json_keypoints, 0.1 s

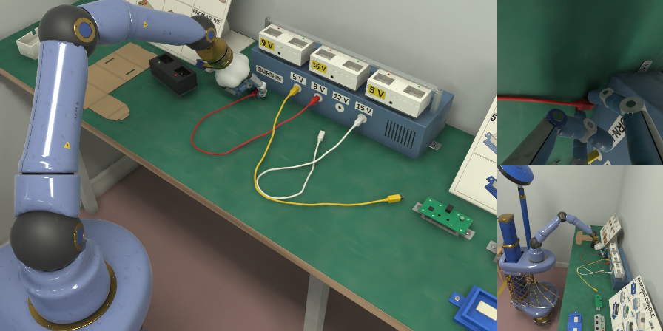R 696 92 11, 48 -18 -86, 81 -28 52, 31, tips 0 28 102, 19 10 146, -18 10 146. Base. Camera -146 -605 877, 53 45 -72, 64 -77 -1
{"arm": {"points": [637.8, 113.9, 114.1, 675.5, 99.4, -1.8, 716.6, 85.2, 24.5], "thumb": [0.0, 28.3, 102.5], "index": [18.6, 10.2, 146.1], "middle": [-18.0, 10.3, 146.1]}, "base": [0.0, 0.0, 0.000]}

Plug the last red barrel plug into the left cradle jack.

{"arm": {"points": [637.8, 113.7, 114.1, 683.0, 96.7, 3.1, 709.0, 87.7, 19.7], "thumb": [0.0, 28.2, 102.5], "index": [3.6, 2.2, 140.1], "middle": [-3.0, 1.8, 140.1]}, "base": [-0.1, 0.0, 0.000]}
